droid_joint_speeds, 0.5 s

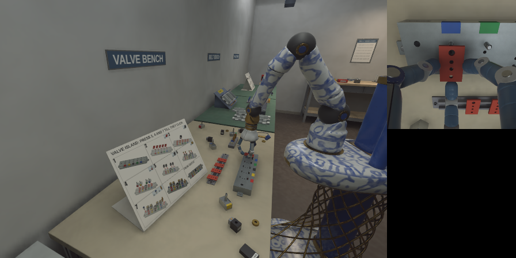R joints -11 33 -30 132 44 24 -96, 384 -90 61, 1 0 -100, 76 65 1, 30, tips 0 -25 146, 21 13 146, -18 10 145. Torso joints 594. Base. Camera 632 798 565, 5 -92 -38, -100 -6 1

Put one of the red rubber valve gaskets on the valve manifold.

[0.04, 0.02, 0.05, 0.01, 0.02, -0.04, -0.06, 0.89, 0.000, 0.000, 0.000, 0.000, 0.000, 0.000, 0.000, 0.000, 0.000, 0.000, 0.000, 0.000, 0.000]
